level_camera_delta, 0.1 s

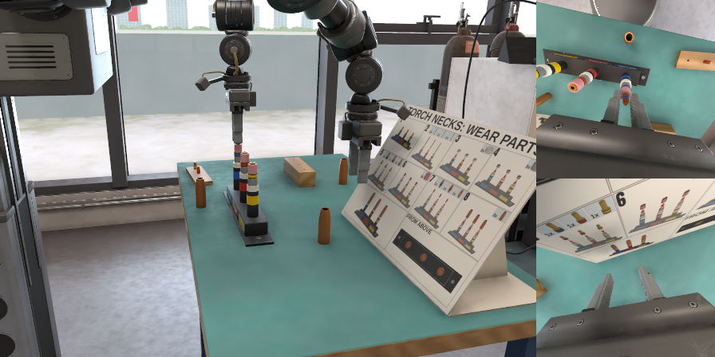R 195 282 902, 0 100 0, 14 0 -99, 45. L -74 242 1067, 0 100 0, -19 0 98, 18. Base. Camera 414, 0 31 95, 100 -1 0

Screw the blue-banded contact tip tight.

R500500500 L500500500500500500489 B500500500
